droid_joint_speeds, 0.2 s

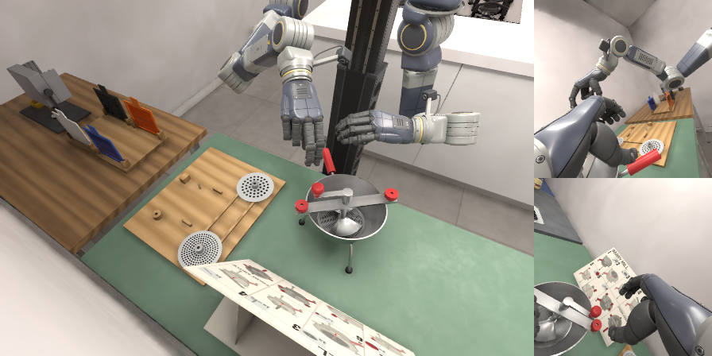R joints -4 71 -50 83 35 -74 24, 547 158 306, 27 21 -94, 70 63 34, 60, tips 15 9 124, 24 84 125, 7 85 125, -10 40 66, -22 39 60. L joints 77 15 -40 115 97 -94 -39, 378 178 237, 23 -71 -66, -52 49 -70, 60, tips 15 -9 124, 21 -85 125, 4 -84 125, -12 -85 122, -27 -87 109. Torso joints 654. Base. Camera 916 357 710, -49 -43 -76, -60 80 -5

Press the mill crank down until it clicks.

done
